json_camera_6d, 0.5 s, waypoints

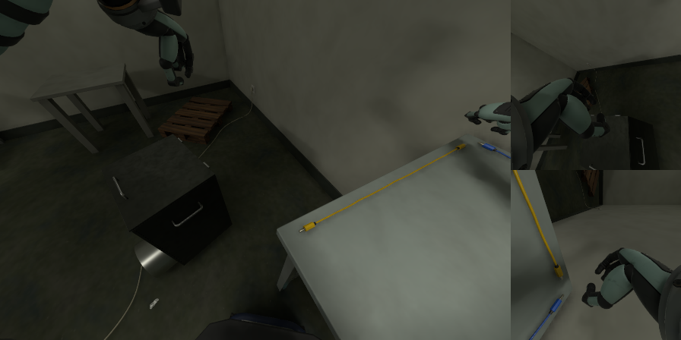R 622 -117 459, 65 24 72, -43 -67 61, 12, tips 14 22 90, 15 57 92, 5 36 62. L -135 -169 326, -3 65 76, -14 75 -65, 12, tips 14 -22 90, 14 -57 92, 5 -37 62. Base. Head 9 33. Camera 381, -4 -66 -75
{"right": {"position": [0.622, -0.117, 0.459], "rotation": [-0.625, 0.706, 0.334, -0.428, -0.667, 0.609], "gripper": 0.012, "thumb": [0.014, 0.022, 0.090], "index": [0.015, 0.057, 0.092], "middle": [0.005, 0.036, 0.062]}, "left": {"position": [-0.135, -0.169, 0.326], "rotation": [0.990, 0.122, -0.071, -0.139, 0.751, -0.645], "gripper": 0.012, "thumb": [0.014, -0.022, 0.090], "index": [0.014, -0.057, 0.092], "middle": [0.005, -0.037, 0.062]}, "base": [0.000, 0.000, 0.000], "head": [0.149, 0.581]}

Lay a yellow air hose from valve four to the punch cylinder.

{"right": {"position": [0.634, -0.069, 0.529], "rotation": [-0.598, 0.711, 0.371, -0.422, -0.673, 0.608], "gripper": 0.012, "thumb": [0.014, 0.022, 0.090], "index": [0.015, 0.057, 0.092], "middle": [0.005, 0.036, 0.062]}, "left": {"position": [-0.135, -0.169, 0.326], "rotation": [0.990, 0.123, -0.070, -0.139, 0.751, -0.645], "gripper": 0.012, "thumb": [0.014, -0.022, 0.090], "index": [0.014, -0.057, 0.092], "middle": [0.005, -0.037, 0.062]}, "base": [0.000, 0.000, 0.000], "head": [0.149, 0.581]}
